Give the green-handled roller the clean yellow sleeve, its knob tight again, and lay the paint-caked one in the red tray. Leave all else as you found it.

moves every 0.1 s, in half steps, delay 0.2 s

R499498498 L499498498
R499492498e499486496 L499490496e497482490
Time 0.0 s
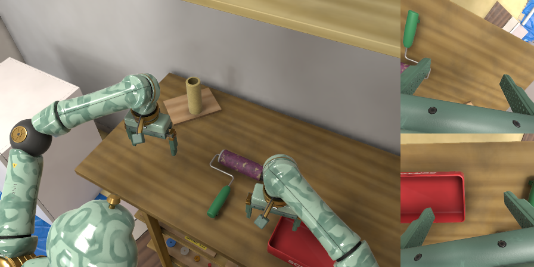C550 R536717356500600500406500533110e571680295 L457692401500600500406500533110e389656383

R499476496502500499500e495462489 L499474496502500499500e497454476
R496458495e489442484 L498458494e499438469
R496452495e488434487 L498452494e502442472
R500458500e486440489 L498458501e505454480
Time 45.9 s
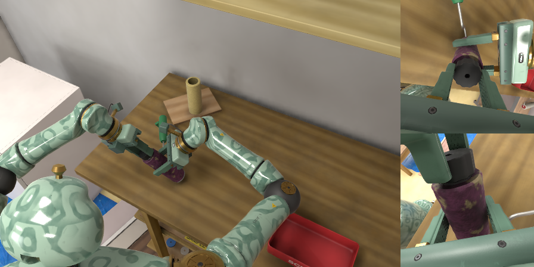C550 R452729412428569494491500600053e541700364 L447711410553585504583449479038e357684373

L500500500438400495500
L500500500438400495500
L500500500438400495500
L500500500436400496500
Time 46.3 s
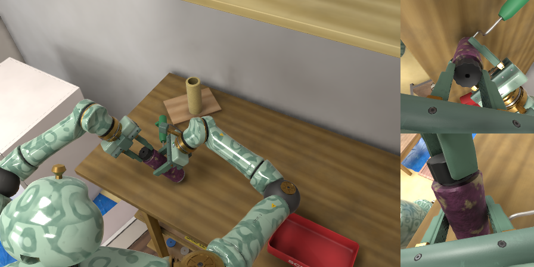C550 R451729412428569494491500600053e541700364 L447711410553584505564456563038e358688373

L500500500436402496500
L499500498438402495500
L499500498442408494500
L499500498463442496500
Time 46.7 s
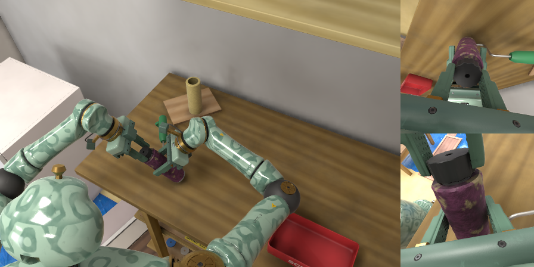C550 R451729412428569494491500600053e541700364 L447711410553585505497496600038e360691373

L499500498485480500500
hold
hold
hold
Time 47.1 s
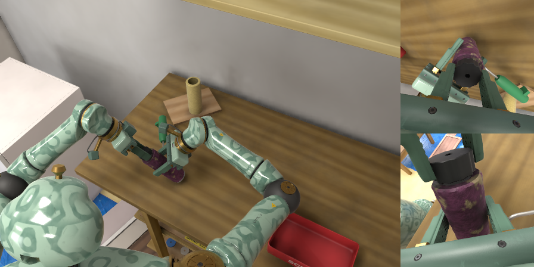C550 R451729412428569494491499600053e541700364 L447711410553584505455524586038e361694373

hold
L502500499511520501521
L502500499526542503500
L499498498541564505500
L499498498551582504500
L499498498556590505500e494488502
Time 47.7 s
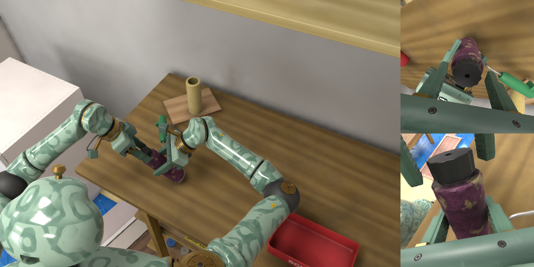C550 R451729412428569494491499600053e541700364 L447711410553584505468515593059e361693373

L500498500558590506500
L500498500558592506500
L499498498556592505500
L499498498557590504500
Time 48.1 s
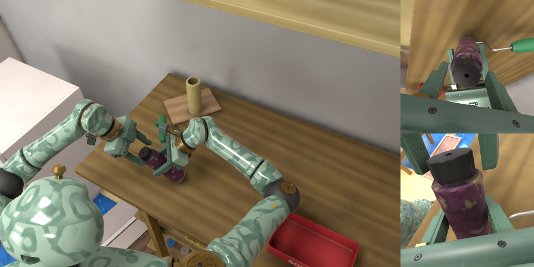C550 R451729412428569494491499600053e541700364 L447711410553585505531475592059e359690373

L500500500557590504500
L502498499557590504500
L500498500558592506500
L499498498558592506500
